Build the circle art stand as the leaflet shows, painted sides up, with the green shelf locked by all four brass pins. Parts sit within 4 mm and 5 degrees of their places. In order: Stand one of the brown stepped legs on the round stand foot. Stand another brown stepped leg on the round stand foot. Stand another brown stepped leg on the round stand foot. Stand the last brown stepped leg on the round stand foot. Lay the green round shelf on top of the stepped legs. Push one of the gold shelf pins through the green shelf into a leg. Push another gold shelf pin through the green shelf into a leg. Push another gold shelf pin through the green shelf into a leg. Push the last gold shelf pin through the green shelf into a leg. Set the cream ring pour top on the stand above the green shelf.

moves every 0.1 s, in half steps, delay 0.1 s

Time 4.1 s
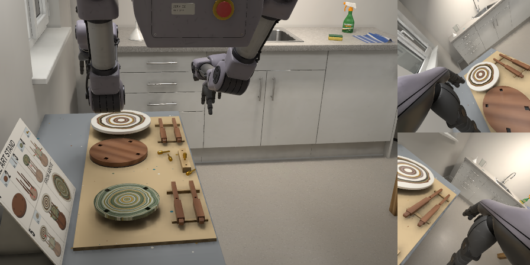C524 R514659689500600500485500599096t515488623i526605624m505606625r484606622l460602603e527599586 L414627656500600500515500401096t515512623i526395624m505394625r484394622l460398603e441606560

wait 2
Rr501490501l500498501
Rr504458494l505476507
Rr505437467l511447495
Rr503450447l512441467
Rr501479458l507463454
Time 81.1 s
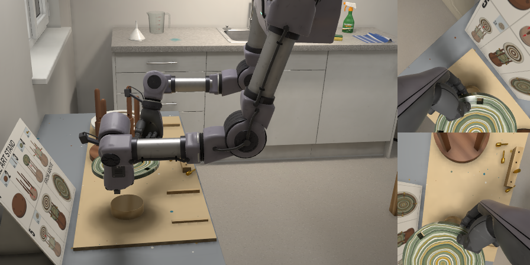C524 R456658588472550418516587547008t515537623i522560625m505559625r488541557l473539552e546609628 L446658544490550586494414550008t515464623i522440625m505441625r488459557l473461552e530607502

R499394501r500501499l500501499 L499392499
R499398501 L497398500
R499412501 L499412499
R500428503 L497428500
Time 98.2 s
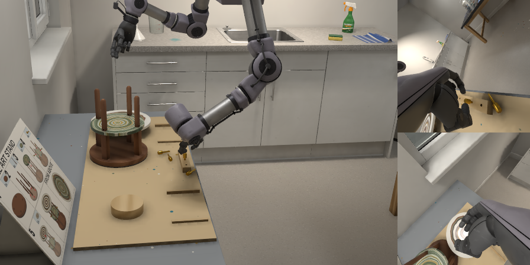C524 R419619740490565425456565562026t516526624i522568626m505567625r489540566l473538559e500601802 L494682641476593529439509421011t516472609i523435609m505456575r489460566l473462559e553600622

B500482495
hold
hold
L501500499
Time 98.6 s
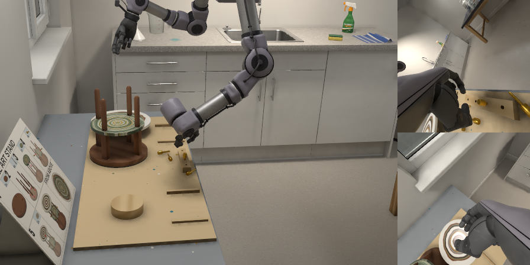C524 R418619748489565425456565562026t516526624i522568626m505567625r489540566l473538559e500601807 L492682648477593529438509422011t516472609i523435609m505456575r489460566l473462559e551600626

hold
hold
hold
L500520500
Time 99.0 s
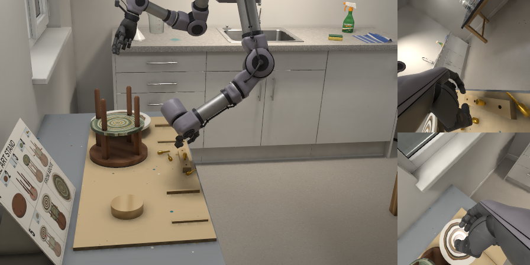C524 R418619747489565425456565562026t516526624i522568626m505567625r489540566l473538559e500601807 L492682647477593530438509422011t516472609i523435609m505456575r489460566l473462559e551600626

L500540500
L500548503
L500542500
L501536499
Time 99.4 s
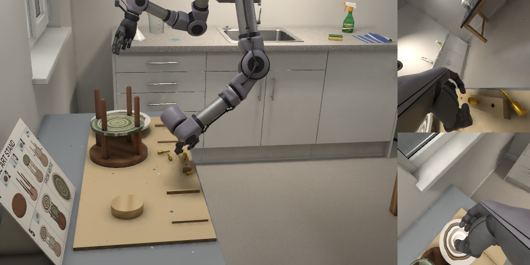C524 R418619747489565425456565563026t516526624i522568626m505567625r489540566l473538559e500601807 L492689648477593530438510422011t516472609i523435609m505456575r489460566l473462559e548602628

L500526500
L500514500
hold
hold
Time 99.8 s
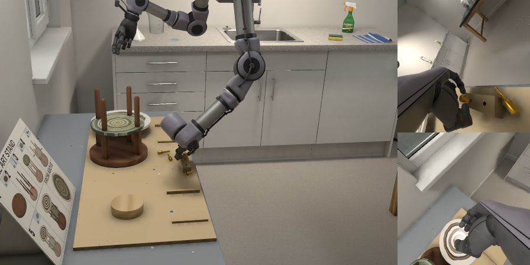C524 R418619747489565425456565562026t516526624i522568626m505567625r489540566l473538559e500601807 L492694647477593530438509422011t516472609i523435609m505456575r489460566l473462559e545603630

hold
hold
hold
L499502499
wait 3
